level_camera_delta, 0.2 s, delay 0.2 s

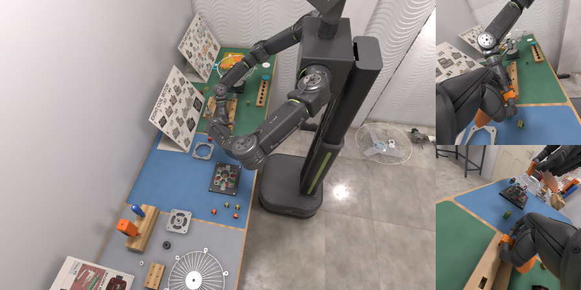R -43 1073 883, 22 97 -6, -19 -2 -98, 5, tips 15 26 90, 15 50 92, 5 38 53, -8 34 48, -18 34 44. L -33 959 773, 38 92 12, 19 5 -98, 6, tips 15 -26 90, 15 -50 91, 5 -38 52, -9 -36 47, -18 -35 42. Base. Camera 1127, -8 82 57, 100 9 0

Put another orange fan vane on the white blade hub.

R488439530500523500495t500504499i501494498m500500500r499501500l500500500 L500500500500500500494t501492497i502508496m500500500r500500500l500500500 B500500500
